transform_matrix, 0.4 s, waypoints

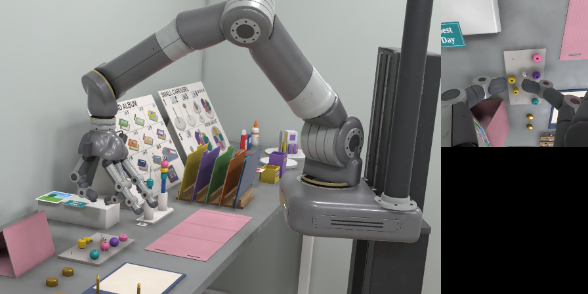R 593 1 99, -1 0 -100, -90 44 1, 22, tips 0 -24 158, 30 125 156, 0 21 161, -30 124 158. Camera 354 1580 580, -2 -98 -21, -100 1 7
matrix: -0.444 -0.896 -0.007 0.593 -0.896 0.444 0.000 0.001 0.003 0.006 -1.000 0.099; gripper: 0.022; thumb: 0.000 -0.024 0.158; index: 0.030 0.125 0.156; middle: 0.000 0.021 0.161; ring: -0.030 0.124 0.158

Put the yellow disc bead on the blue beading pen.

matrix: -0.445 -0.896 0.001 0.617 -0.896 0.445 -0.002 0.039 0.001 -0.002 -1.000 0.063; index: 0.030 0.126 0.156; ring: -0.030 0.125 0.157
